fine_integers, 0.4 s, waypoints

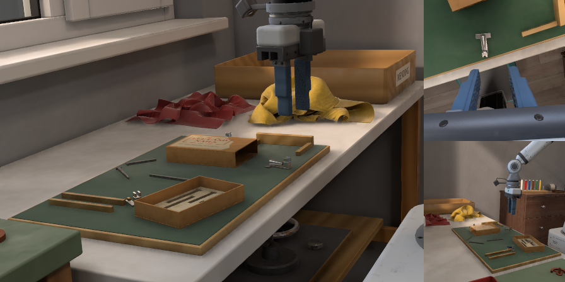R 360 -179 109, 0 0 -100, -24 -97 0, 35. Camera -14 791 321, 46 -86 -25, -89 -46 -6
35989,-17891,10860,31176,-3760,-11,3505

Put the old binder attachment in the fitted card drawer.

36655,-16330,5906,31111,-4415,16,3505
